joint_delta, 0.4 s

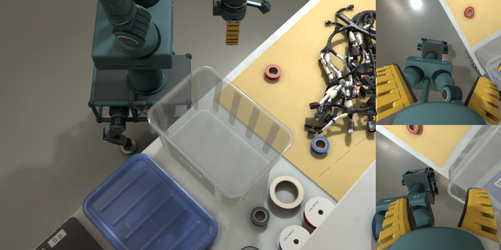R joints 15 -9 11 107 -19 81 0, 376 -310 398, -1 0 -100, -2 -100 0, 74. L joints -49 19 -3 73 -13 103 45, 392 -36 530, 0 0 -100, 0 -100 0, 87. Torso joints 128. Camera 275 -1086 1364, -2 43 -90, 100 0 -3

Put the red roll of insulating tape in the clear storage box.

R492603511539466370587499 L500500500500500500500501
